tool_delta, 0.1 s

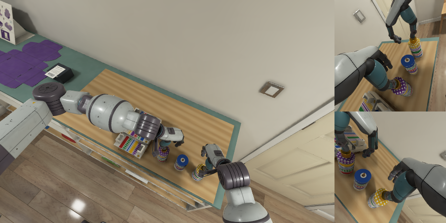R 268 761 244, 0 100 0, 10 0 100, 45, tips 22 25 153, 30 91 155, 5 90 155. L 97 761 319, 0 100 0, -93 0 -36, 44, tips 22 -26 153, 30 -90 154, 6 -90 155. Base. Camera 944, 9 82 57, 99 -10 0

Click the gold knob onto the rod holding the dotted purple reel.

R501500515500500500499t500500500i500500500m500500500 L501501515501500500501t500500500i500500500m500500500 B500500500
